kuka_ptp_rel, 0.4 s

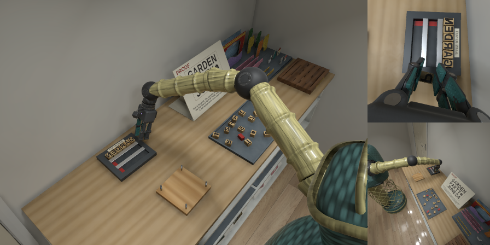R joints 107 24 38 61 -26 -58 -70, 954 -200 96, -3 37 -93, 98 -19 -11, 31. Torso joints 697. Base. Camera 124 343 1149, 50 -50 -71, -70 -71 1

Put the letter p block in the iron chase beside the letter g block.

PTP_REL {A1 -2.33, A2 -0.46, A3 3.56, A4 -0.55, A5 -1.02, A6 1.70, A7 -10.06}
GRIP(23.2)
